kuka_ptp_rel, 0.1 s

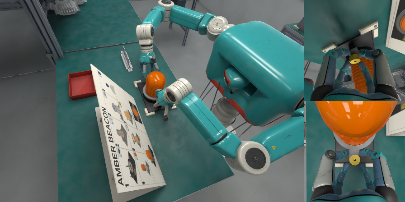R joints 63 78 -49 112 -73 71 -84, 455 -252 808, 5 46 -89, 65 -69 -32, 36, tips 0 -25 123, 25 0 123, 0 25 123, -25 0 123. L joints 83 20 -54 84 -96 79 88, 470 -83 808, -4 -46 -89, 97 19 -15, 35, tips 0 24 123, 24 0 123, 0 -24 123, -24 0 123. Torso joints 261. Camera 733 271 1398, -30 -51 -81, -90 42 7

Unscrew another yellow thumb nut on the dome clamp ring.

R: PTP_REL {A1 0.57, A2 0.48, A3 -0.98, A4 -0.04, A5 0.56, A6 -0.66, A7 11.59}
R: GRIP(36.1)
L: PTP_REL {A1 0.25, A2 0.34, A3 -0.49, A4 0.48, A5 -0.02, A6 -0.44, A7 -11.15}
L: GRIP(35.4)
